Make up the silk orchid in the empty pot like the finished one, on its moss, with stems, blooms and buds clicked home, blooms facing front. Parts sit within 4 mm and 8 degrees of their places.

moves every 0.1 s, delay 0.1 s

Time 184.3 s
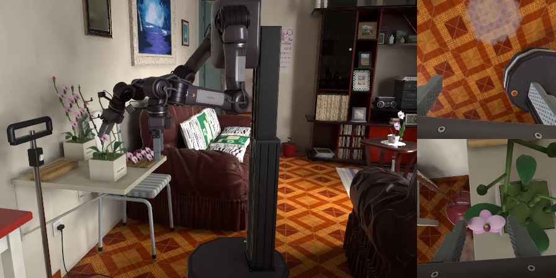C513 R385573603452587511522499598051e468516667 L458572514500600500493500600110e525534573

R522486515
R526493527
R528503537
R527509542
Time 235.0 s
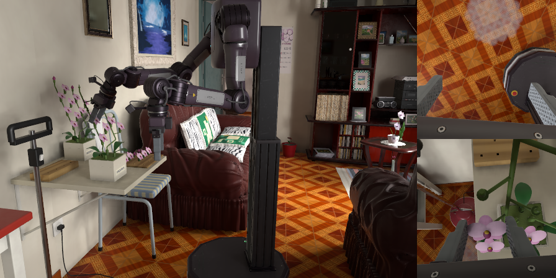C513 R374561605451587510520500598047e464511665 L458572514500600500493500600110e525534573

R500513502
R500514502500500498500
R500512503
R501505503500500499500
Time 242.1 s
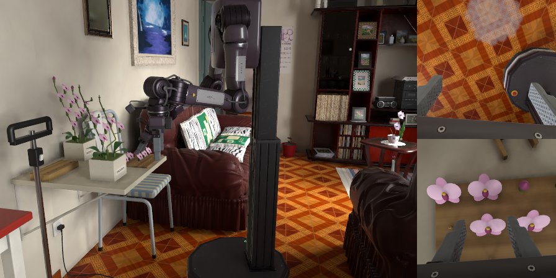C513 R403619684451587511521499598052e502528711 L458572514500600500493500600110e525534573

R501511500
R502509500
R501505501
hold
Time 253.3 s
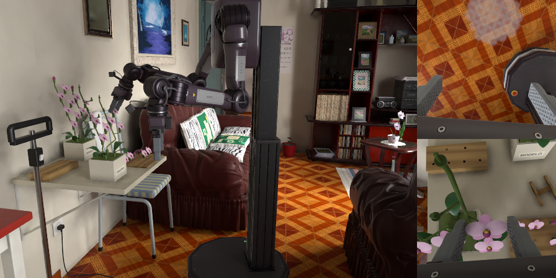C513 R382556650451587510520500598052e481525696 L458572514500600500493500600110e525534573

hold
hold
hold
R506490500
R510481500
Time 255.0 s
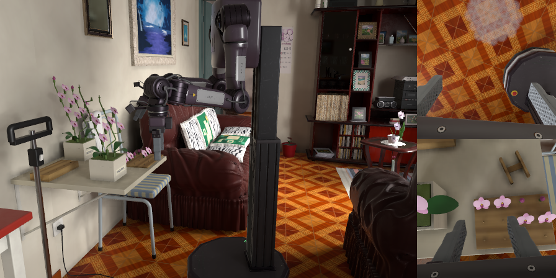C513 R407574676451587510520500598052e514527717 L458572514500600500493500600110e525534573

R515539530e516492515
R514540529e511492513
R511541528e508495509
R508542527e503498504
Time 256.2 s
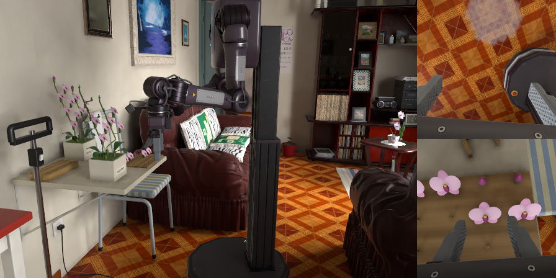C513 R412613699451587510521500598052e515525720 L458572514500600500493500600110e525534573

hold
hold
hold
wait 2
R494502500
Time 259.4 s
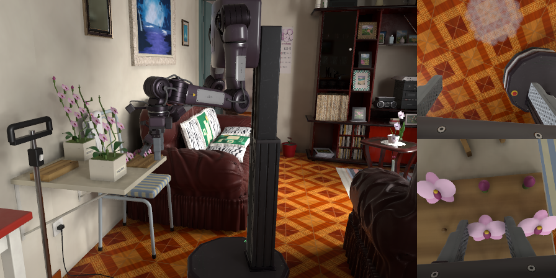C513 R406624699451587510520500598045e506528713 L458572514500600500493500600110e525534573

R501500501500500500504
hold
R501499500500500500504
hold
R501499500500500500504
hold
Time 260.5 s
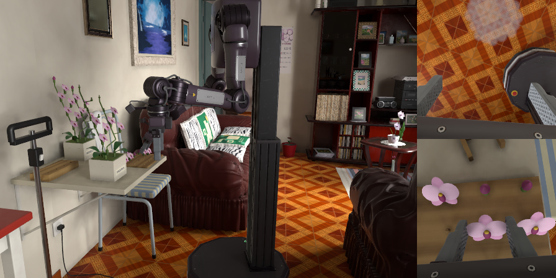C513 R406618698451587510520500598047e509527715 L458572514500600500493500600110e525534573

R501459478
R500458472e504499504
R499458469e499500501
R497459467499500501500
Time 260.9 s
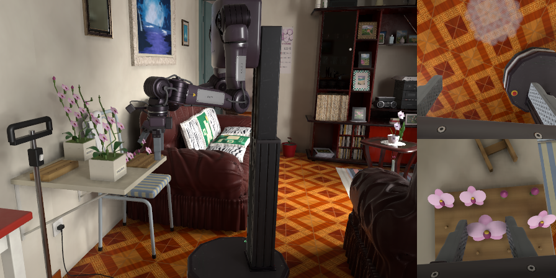C513 R406599687451587510520500598047e512526717 L458572514500600500493500600110e525534573

R495460466
R494461465
R492462465
R491463464
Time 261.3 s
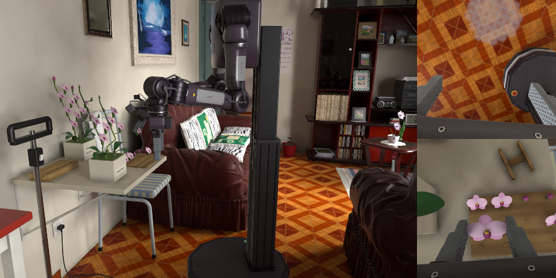C513 R403582671450586510521501598047e507528714 L458572514500600500493500600110e525534573

R489463464
R488464465
R486465464
R485466464
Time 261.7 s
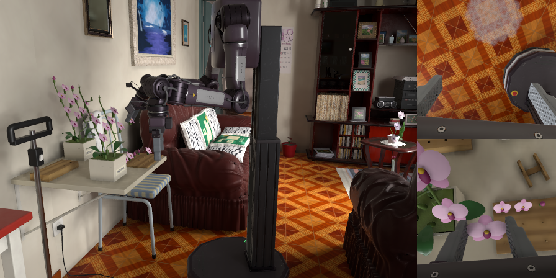C513 R397566655450586510521501598047e495528706 L458572514500600500493500600110e525534573

R483466464
R481467464499499500500
R479469464
R478471465
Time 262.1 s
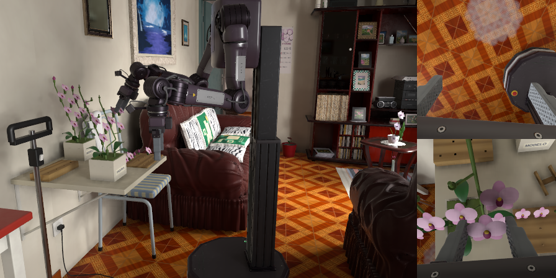C513 R388552639451587509520501598047e480525694 L458572514500600500493500600110e525534573

R475473465500500501500
R473478465
R476489471
R481501479
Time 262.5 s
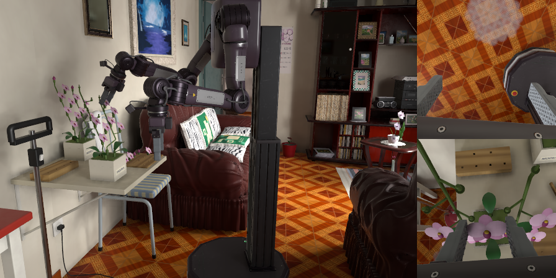C513 R376543623450586509520501598047e467517680 L458572514500600500493500600110e525534573

R490510490
R498514498
R501510502
hold
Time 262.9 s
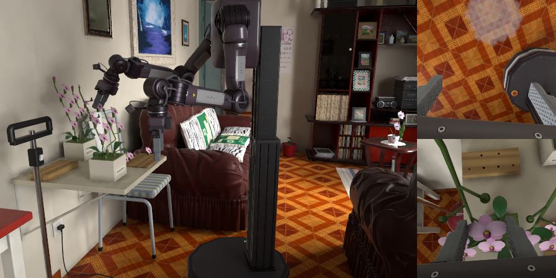C513 R373548620450586509520501598047e466516677 L458572514500600500493500600110e525534574

hold
hold
hold
hold
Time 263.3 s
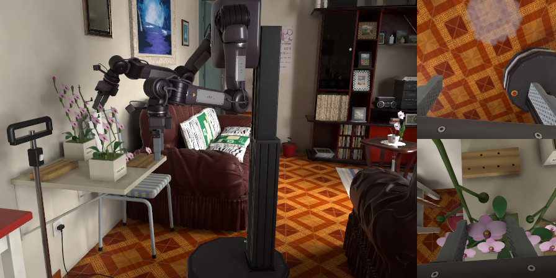C513 R373548620450586509520501598047e466516677 L458572514500600500493500600110e525534573

R502499502
R502499503
hold
hold
hold
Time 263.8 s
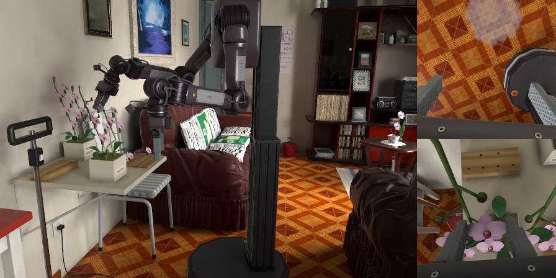C513 R374548621450586509520501598047e467516678 L458572514500600500493500600110e525534573

R501500500
R501501500
R501503501
R501504501
R502505502
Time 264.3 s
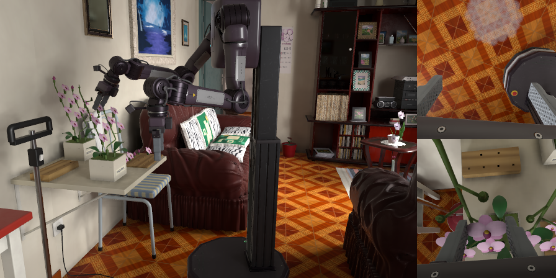C513 R374549620450586509520501598047e467516677 L458572514500600500493500600110e525534573

R502504502
R501504501
hold
hold
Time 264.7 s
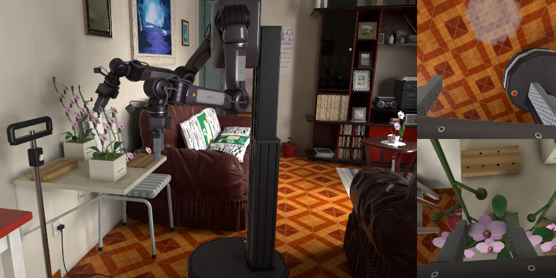C513 R374551621450586509520501598047e467516677 L458572514500600500493500600110e525534573

hold
R501502501
R501505502
R501507501
R500510502500500499500
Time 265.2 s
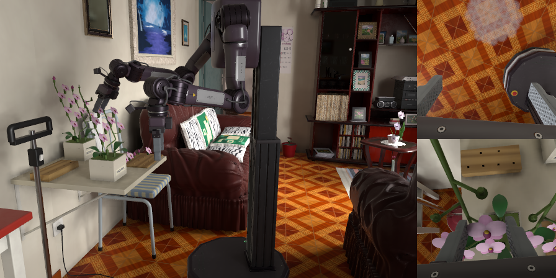C513 R374552621449586509520502598047e467516678 L459572514500600500493500600110e525534573

R500513502500500498500
R500516502
hold
R500514502
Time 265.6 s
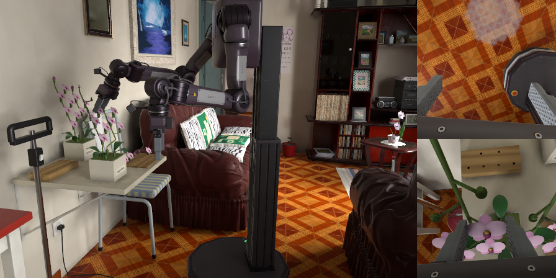C513 R374552621449586509520502598047e467516677 L459571514500600500493500600110e525534573

R501506502
R502498502500500500500
R502496501
R502496501
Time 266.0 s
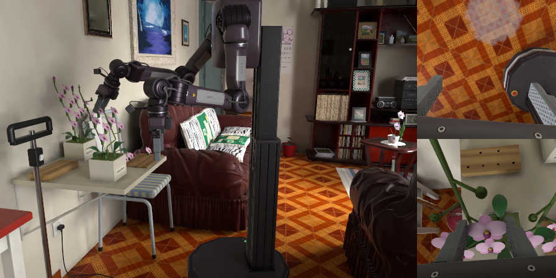C513 R374552621450586509520501598046e467516678 L458572514500600500493500600110e525534573

hold
hold
hold
hold
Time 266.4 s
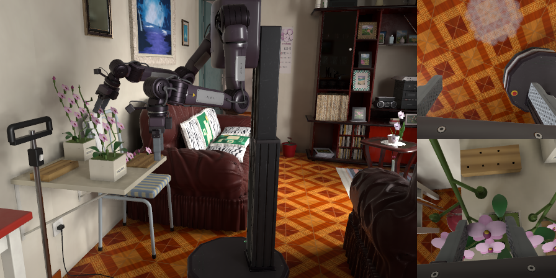C513 R374552621450586509520501598046e467516678 L458572514500600500493500600110e525534573

R502499501
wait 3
R501499501
hold
hold
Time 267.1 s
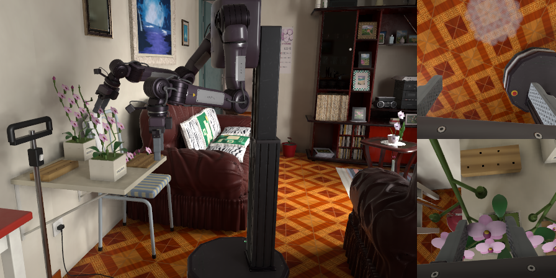C513 R374552621450586509520501598046e467516678 L458572514500600500493500600110e525534574

hold
R501499501500500500510
R502499501500500500505
hold
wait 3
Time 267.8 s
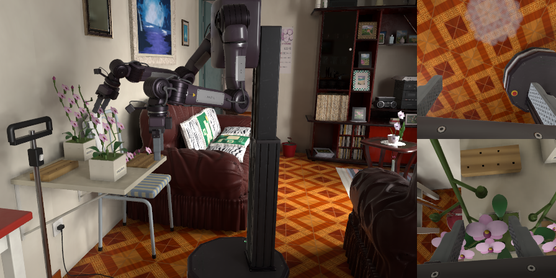C513 R374552620450586509520501598051e467516678 L458572514500600500493500600110e525534573

hold
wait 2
R501498501
R505490501
R510482500
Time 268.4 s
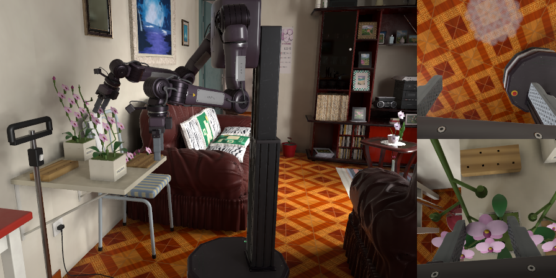C513 R374550620450586509520501598051e467516678 L458572514500600500493500600110e525534573

R514479501
R516481505
R520491517
R524502530
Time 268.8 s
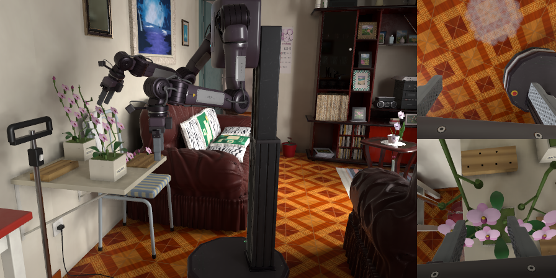C513 R381543623450586509520502598051e470519682 L458572514500600500493500600110e525534573

R525512539
R525518542
R523522542
R521524541
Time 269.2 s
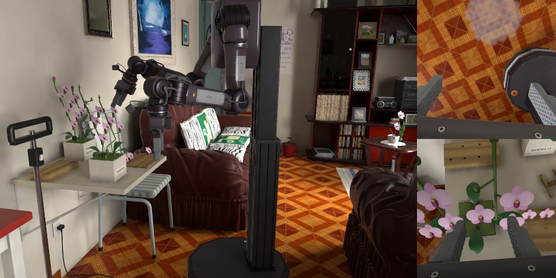C513 R392551641450586509520502598051e483525697 L458572514500600500493500600110e525534573

R520525541
R519526541
R519527541501500499500
R518527541
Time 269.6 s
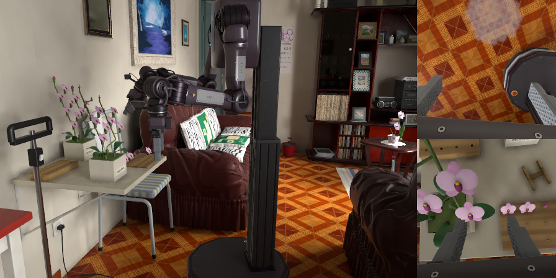C513 R400562658450586509520501598051e499528708 L458572514500600500493500600110e525534573

R518527541
R518528540
R517529540
R516529540e529496508
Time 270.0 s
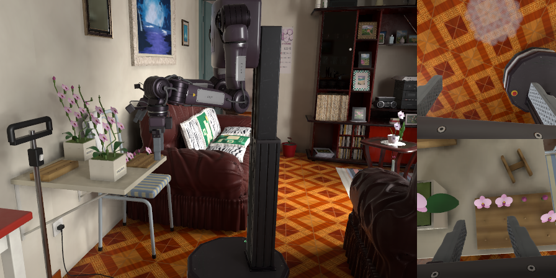C513 R408575676450586509520501598051e516528713 L458572514500600500493500600110e525534573

R516529540
R515530540
R514531539
R513531538
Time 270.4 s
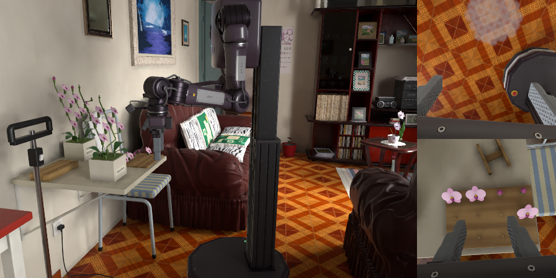C513 R414589694450586509520501598051e527526715 L458572514500600500493500600110e525534573

R512533537501500500500
R510535536
R505536532
R499534525
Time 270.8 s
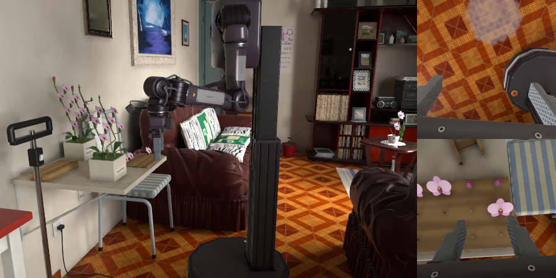C513 R418605710451586510520500598051e528525717 L458572514500600500493500600110e525534573

R495526514
R493517505
R496508500
R500502500
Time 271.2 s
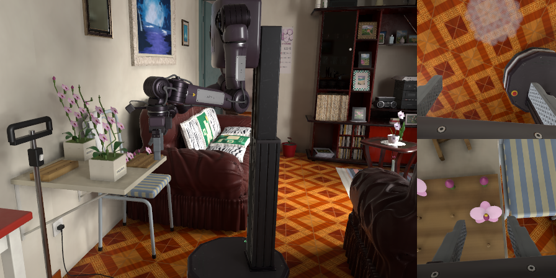C513 R415613713451586510520500598051e523526716 L458572514500600500493500600110e525534573

hold
hold
hold
hold
R500499499
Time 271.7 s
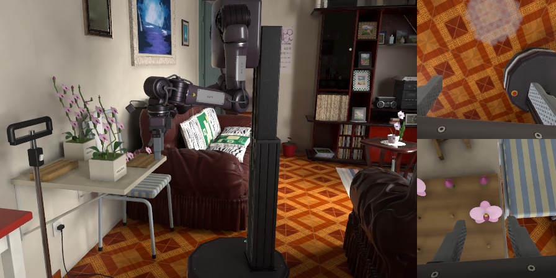C513 R415613714451586510520500598051e523526716 L458572514500600500493500600110e525534573

R500499498
hold
hold
hold
R494502502
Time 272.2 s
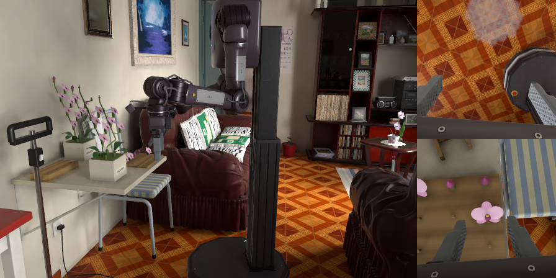C513 R415613713451586510520500598051e523526716 L458572514500600500493500600110e525534573

R488506503500500499500
R487511503
R489515503
R494515502
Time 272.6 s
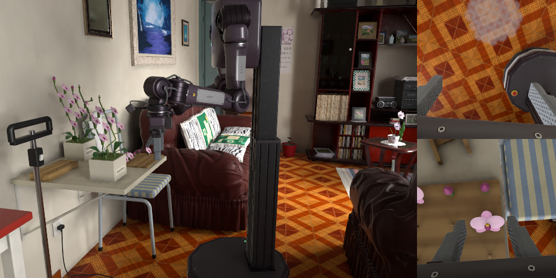C513 R410617714451587510520500598051e516528714 L458572514500600500493500600110e525534573

R499512500
R502511500
R502510500
R501506500
